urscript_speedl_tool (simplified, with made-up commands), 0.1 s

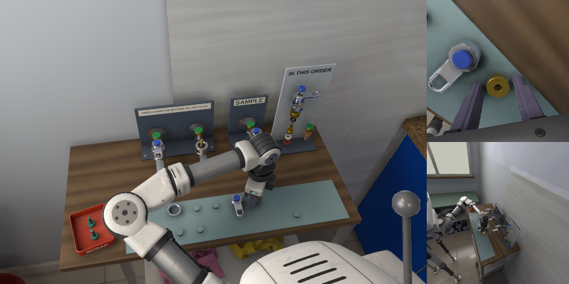R 147 901 553, 1 100 0, 34 0 94, 39. Base. Camera 924, 2 76 64, 100 -3 0

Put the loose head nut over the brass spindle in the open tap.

speedl(in_tool([0.000, 0.000, 0.000, 0.00, 0.00, 0.00]), a=5)
rq_move(251)
set_base([0.000, 0.000, 0.00])
